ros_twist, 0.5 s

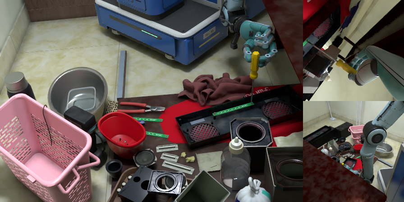R 377 596 224, 91 41 1, -41 91 -3, 16, tips 17 39 147, 28 73 149, 7 73 149, -12 52 66, -26 49 61. Camera 1322 1165 1002, -50 -58 -65, -70 71 -10

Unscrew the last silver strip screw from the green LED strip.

twist: {linear: {x: 0.000, y: 0.002, z: 0.009}, angular: {x: 0.00, y: 0.00, z: 0.00}}
gripper: {position: 0.002}
thumb: {thumb_x: 0.000, thumb_y: 0.000, thumb_z: 0.000}
index: {index_x: 0.000, index_y: 0.000, index_z: 0.000}
middle: {middle_x: 0.000, middle_y: 0.000, middle_z: 0.000}
ring: {ring_x: 0.000, ring_y: 0.000, ring_z: 0.000}
little: {little_x: 0.000, little_y: 0.000, little_z: 0.000}
